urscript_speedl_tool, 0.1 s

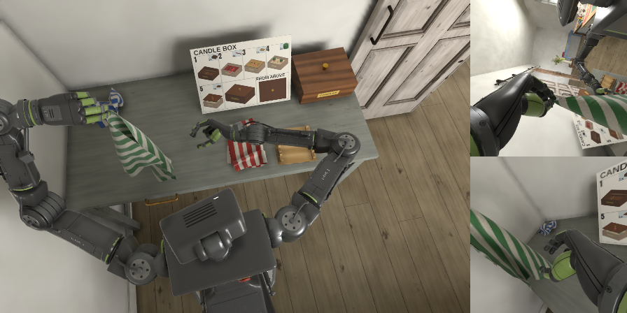R -155 1003 460, -83 37 -42, -46 0 89, 36, tips 15 21 125, 24 72 125, 6 72 125, -10 40 66, -22 40 59. L -350 672 394, 54 63 56, -84 44 31, 0, tips 17 -47 122, 24 -53 125, 5 -48 122, -10 -43 56, -22 -42 51. Base. Camera 2052, -2 93 36, 100 2 0

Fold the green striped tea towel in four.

speedl(in_tool([0.000, 0.000, 0.000, 0.00, 0.00, 0.00]), a=5) # right
rq_move(160) # right
set_thumb([0.000, 0.000, 0.000]) # right
set_index([0.000, 0.000, 0.000]) # right
set_middle([0.000, 0.000, 0.000]) # right
set_ring([0.000, 0.000, 0.000]) # right
set_little([0.000, 0.000, 0.000]) # right
speedl(in_tool([0.000, 0.000, 0.000, 0.00, 0.00, 0.00]), a=5) # left
rq_move(255) # left
set_thumb([0.000, 0.000, 0.000]) # left
set_index([0.000, 0.000, 0.000]) # left
set_middle([0.000, 0.000, 0.000]) # left
set_ring([0.000, 0.000, 0.000]) # left
set_little([0.000, 0.000, 0.000]) # left
set_base([0.000, 0.000, 0.00])
